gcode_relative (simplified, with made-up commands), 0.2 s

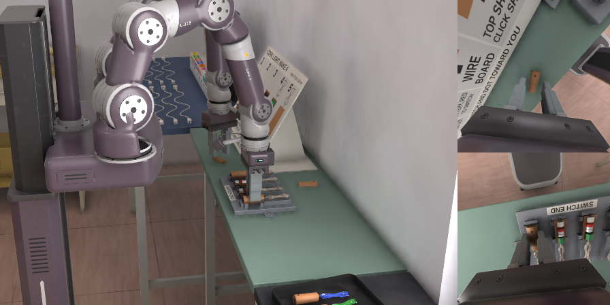R 370 -74 42, -1 0 -100, -1 100 0, 19. L 342 261 33, 0 -1 -100, -91 -40 0, 34. Base. Camera 34 -1517 722, 17 92 -36, 98 -18 0

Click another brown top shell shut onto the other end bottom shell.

T1 G91 G1 X0.0 Y0.0 Z0.0 A0.0 B0.0 C0.0 S15.6
